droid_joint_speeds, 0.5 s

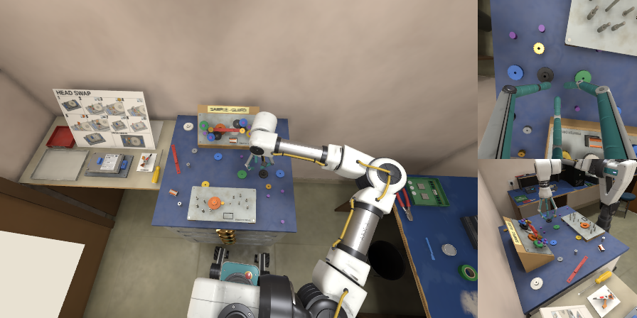R joints 109 28 -96 110 102 -86 7, 544 -22 59, -1 1 -100, 28 96 0, 31, tips 0 -22 199, 19 11 199, -18 11 199. Torso joints 292. Base. Camera 115 3 904, 47 6 -88, 13 -99 0

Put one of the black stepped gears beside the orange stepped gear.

[-0.10, 0.06, -0.05, -0.57, -0.07, -0.04, -0.63, 0.83, 0.000, 0.000, 0.000, 0.000, 0.000, 0.000, 0.000, 0.000, 0.000, 0.008, 0.000, 0.000, 0.000]
